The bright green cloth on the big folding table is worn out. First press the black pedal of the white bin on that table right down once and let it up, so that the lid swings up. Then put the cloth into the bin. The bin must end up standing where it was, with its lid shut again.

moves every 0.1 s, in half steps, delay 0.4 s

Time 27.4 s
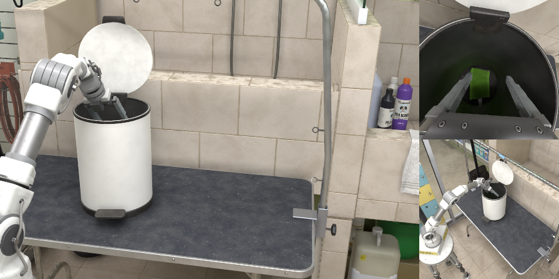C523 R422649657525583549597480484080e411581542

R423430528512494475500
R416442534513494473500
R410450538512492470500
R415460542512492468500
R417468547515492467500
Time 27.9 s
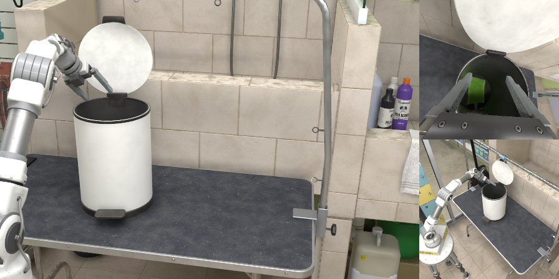C523 R409626662536573558592464488080e400577540

R425474553516492465500
R441482556516492465500
R465490566515492467500
R491494573515490467500
R520504575515488472500
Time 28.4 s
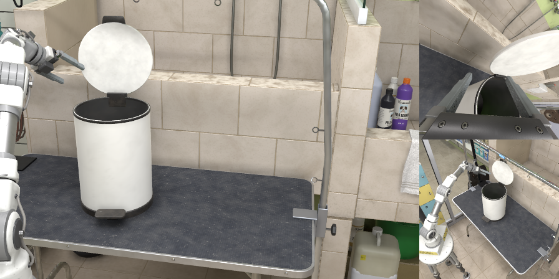C523 R386613672549554568580441488080e382584548

R539508569512488479500
R542508542507492490500
R531506510501496498500
R514498469497500507500
R503500442491502514500
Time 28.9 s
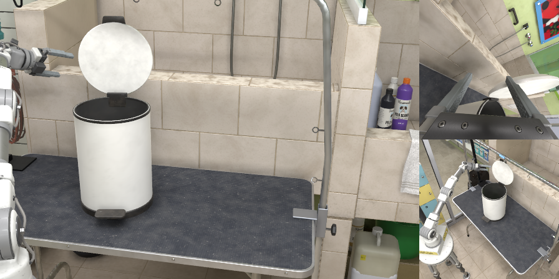C523 R380611691555527579560421485080e371608561

R497508420489502519500
R495510410488500525500
R484504407486498525500
R466492407486498525500
R449482410485498522500
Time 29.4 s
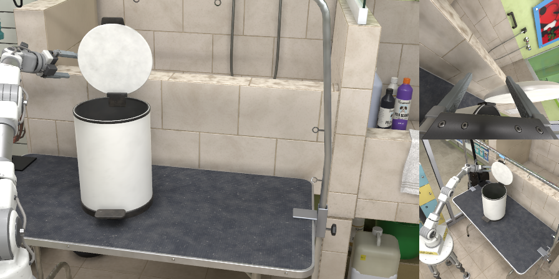C523 R385612689553529580561422487079e376597556

R449474419485498517500
R459476437488498512500
R473484454491498509500
R486494478
hold
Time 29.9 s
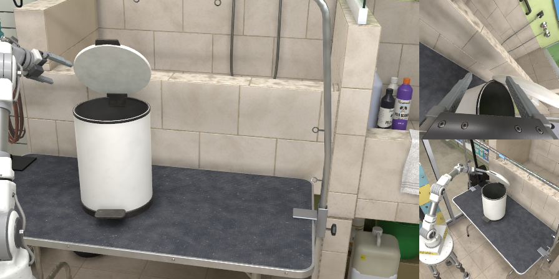C523 R379611665544547577577436496080e381574536

hold
hold
hold
hold
hold
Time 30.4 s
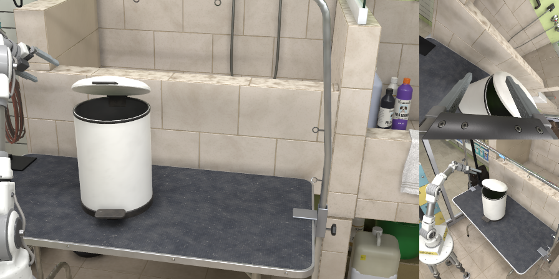C523 R372607654539555574581441501080e382569529

hold
hold
hold
hold
hold
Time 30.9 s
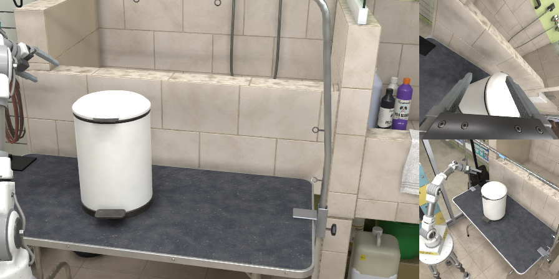C523 R372607655539555574581441501080e382569529

hold
hold
hold
hold
hold
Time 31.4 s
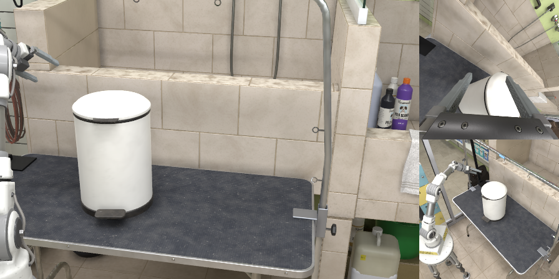C523 R372607655539555574581441501080e382569529

done
